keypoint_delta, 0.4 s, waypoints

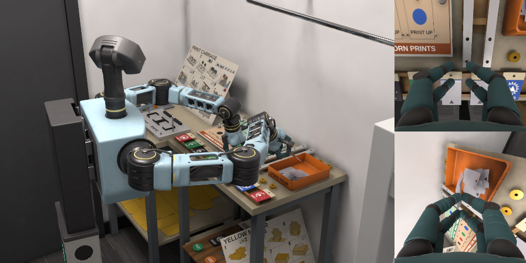R 300 898 1672, 47 72 50, -50 69 -52, 0, tips 19 -4 132, 19 9 132, -19 4 132, -19 -5 132. L 138 975 1753, 15 98 9, 51 0 -86, 19, tips 19 18 131, 19 -18 131, -19 -19 132, -19 18 131. Base. Camera 1018, -1 44 90, 100 2 0

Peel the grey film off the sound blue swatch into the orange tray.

R543549526504496500504496500t500532477i500458465m500458463r500542463 L502501500496500505500500497t500500500i500500500m500500500r500500501 B500500500
